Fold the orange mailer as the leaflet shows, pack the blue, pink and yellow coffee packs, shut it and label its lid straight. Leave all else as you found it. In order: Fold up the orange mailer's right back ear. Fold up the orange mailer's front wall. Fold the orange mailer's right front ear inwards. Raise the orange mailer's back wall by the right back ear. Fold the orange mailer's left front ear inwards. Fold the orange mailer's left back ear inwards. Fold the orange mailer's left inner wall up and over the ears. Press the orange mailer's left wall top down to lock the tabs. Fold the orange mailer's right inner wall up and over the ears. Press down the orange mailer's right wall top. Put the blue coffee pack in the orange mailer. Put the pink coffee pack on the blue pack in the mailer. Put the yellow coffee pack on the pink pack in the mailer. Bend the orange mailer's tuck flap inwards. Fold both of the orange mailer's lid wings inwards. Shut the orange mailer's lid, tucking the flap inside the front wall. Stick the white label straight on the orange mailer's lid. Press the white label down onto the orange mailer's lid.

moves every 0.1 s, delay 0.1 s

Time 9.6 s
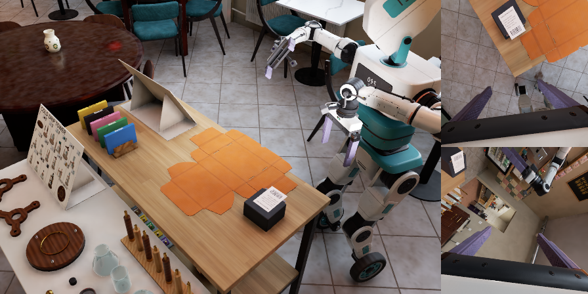C540 R556674579480478404546412510128e616695702 L606725504500600500465500594128e663660456

R474515473483496441500e474517481
R485513470486494446500e476509482
R495509470490493452500
R502506471494493456500
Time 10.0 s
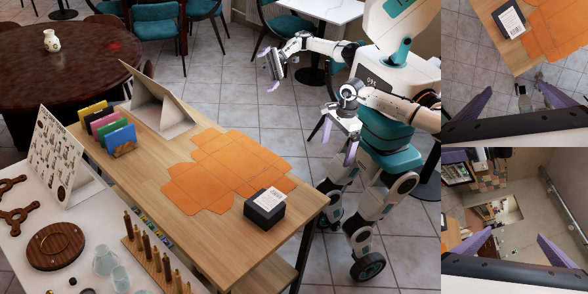C540 R544680567465478409460415535128e604703694 L606725504500600500465500594128e663660456

R508507472497493459500
R512513473500494461500
R513521475505495461500e484486486
R515530477510497460500e483481483
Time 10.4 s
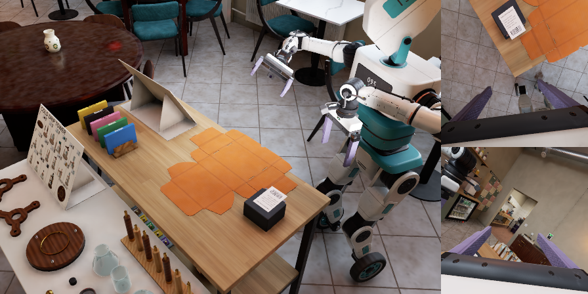C540 R547684555466495406415460533128e596699687 L606725504500600500465500594128e663660456

R517539482515500460500e484479484
R519546491519503462500e485478483 Le501499500
R519547500522505466500e488477484
R518544508524507470500e489477484
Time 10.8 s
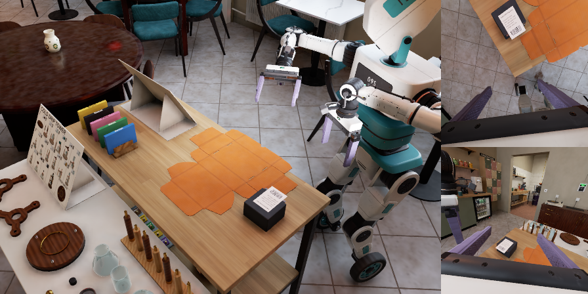C540 R554701547475533409405511530128e589691680 L606725504500600500465500594128e663660456

R517539516524509474500e491477483
R517534522524510478500e493477484
R515528527524511481500e495477486
R514523530523512483500e496478485
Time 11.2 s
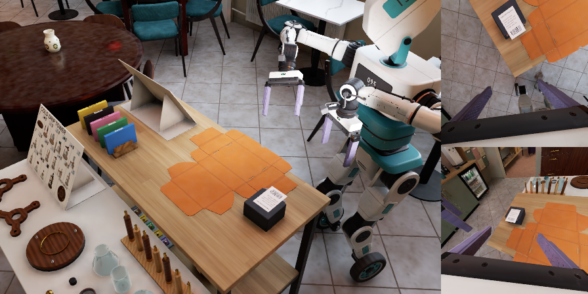C540 R562718553486570430420534550128e585681673 L606725504500600500465500594128e663660456

R513518532523513486500e497480487
R512512533522512489500e499479488
R511508533520512491500e500481489
R510504532518511493500e501482491
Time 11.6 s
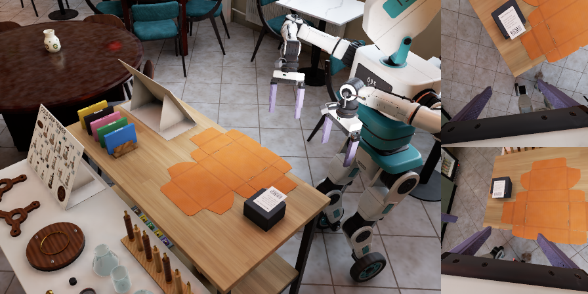C540 R569727569494593464442526577128e585670667 L606725504500600500465500594128e663660456

R509501530517510494500e501484491
R507498527515509495500e502485492
R506497523513508497500
R505497519511507498500
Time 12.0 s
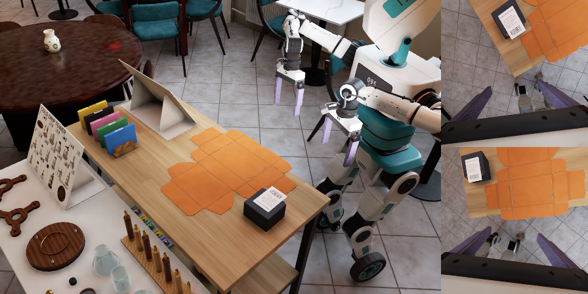C540 R572727580498599485455513588128e585664665 L606725504500600500465500594128e663660456

R504497515508506498500
R503497512506504499500
R502498508504503499500
R501499503
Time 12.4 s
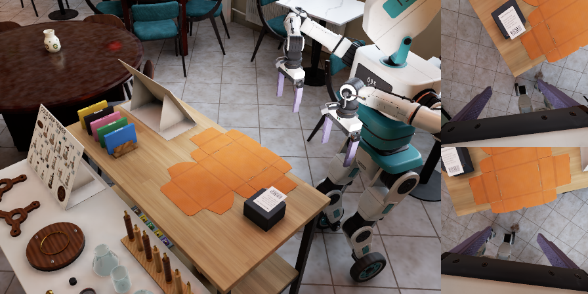C540 R574725588500600499464501593128e586661663 L606725504500600500465500594128e663660456

R500499501501500500500
hold
R500500500
hold
